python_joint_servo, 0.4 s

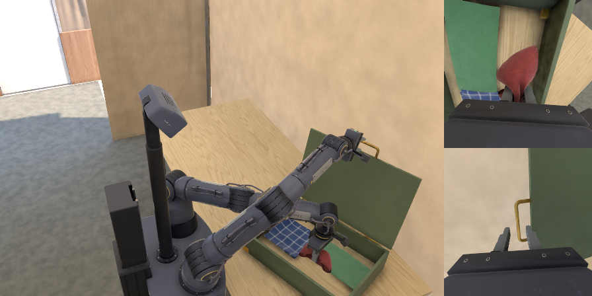R joints -5 38 28 53 -36 35 -90, 736 -72 510, 83 37 -41, -38 -17 -91, 34. L joints -54 92 -65 27 -126 -90 147, 509 -231 137, -7 -3 -100, -91 -42 8, 16. Torso joints 516. Base. Camera -186 -1040 1387, 28 76 -59, 94 -35 0
right.servo_j([-0.079, 0.662, 0.486, 0.921, -0.621, 0.616, -1.562])
right.gripper.move(0.034)
left.servo_j([-0.949, 1.599, -1.134, 0.469, -2.198, -1.577, 2.558])
left.gripper.move(0.016)
torso.move(0.516)
base.move(0.000, 0.000, 0.000)

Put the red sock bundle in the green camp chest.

left.servo_j([-0.917, 1.727, -1.119, 0.456, -2.165, -1.453, 2.543])
left.gripper.move(0.013)
